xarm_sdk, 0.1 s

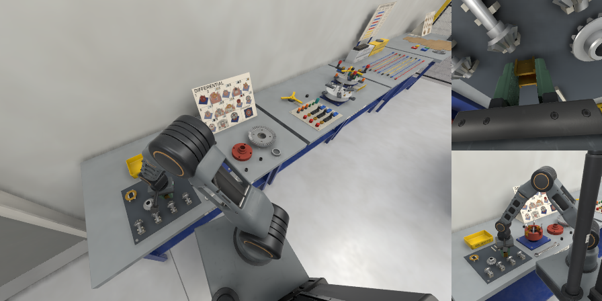R 385 278 888, 1 1 -100, 17 98 1, 25. Base. Camera 11 137 1564, 58 -25 -77, -39 -92 0
arm.set_servo_cartesian([384.6, 277.9, 888.1, 179.5, 0.5, 170.1])
arm.set_gripper_position(224)
base.move(0.0, 0.0, 0.0)

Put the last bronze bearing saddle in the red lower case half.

arm.set_servo_cartesian([384.4, 274.9, 921.0, 179.5, 0.5, 169.1])
arm.set_gripper_position(0)
